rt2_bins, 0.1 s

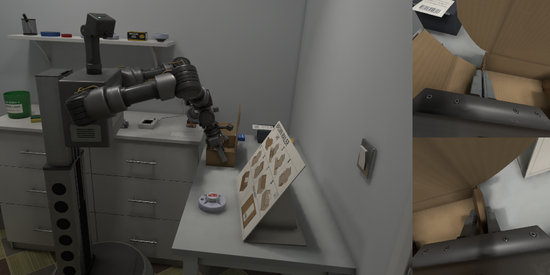R 614 -72 43, 42 -6 -91, -19 -98 -3, 22. L 649 151 56, 80 -16 -58, -19 -98 0, 2. Base. Camera 415 -1416 628, 8 94 -34, 100 -7 4

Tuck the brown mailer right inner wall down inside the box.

0 128 128 124 128 128 128 224 128 128 128 128 128 128 254 128 128 128
